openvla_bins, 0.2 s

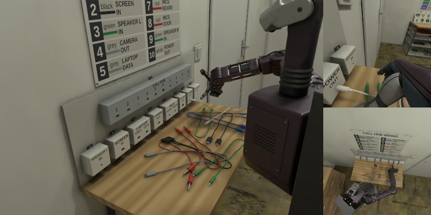R 238 -62 1271, -42 63 65, 68 -25 69, 54, tips 13 -7 104, 13 82 106, 5 37 62, -8 34 56, -18 33 50. Base. Camera 1422, -5 -92 -40

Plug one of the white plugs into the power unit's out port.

126 137 129 115 122 118 171 128 128 128 128 128 128 128 128 128 128 128 128 128 128 128 128 128 128
